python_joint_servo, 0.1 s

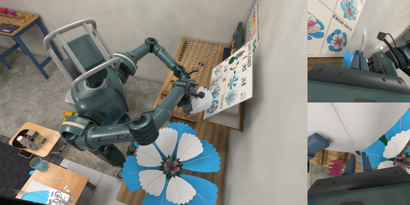R joints 116 -4 -108 80 -72 70 56, 461 110 1082, 22 7 -97, 41 -91 3, 20. L joints 50 75 -59 119 0 10 -68, 494 175 1145, 61 -79 -1, -65 -51 56, 1. Torso joints 442. Base. Camera 453 -434 1877, -19 56 -81, 96 28 -3
right.servo_j([2.022, -0.078, -1.892, 1.396, -1.264, 1.219, 0.976])
right.gripper.move(0.020)
left.servo_j([0.876, 1.312, -1.036, 2.084, -0.008, 0.182, -1.183])
left.gripper.move(0.001)
torso.move(0.442)
base.move(0.000, 0.000, 0.000)

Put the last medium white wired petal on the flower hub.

right.servo_j([2.007, -0.083, -1.905, 1.396, -1.278, 1.203, 0.981])
right.gripper.move(0.021)
left.servo_j([0.877, 1.311, -1.038, 2.083, -0.009, 0.182, -1.183])
left.gripper.move(0.000)
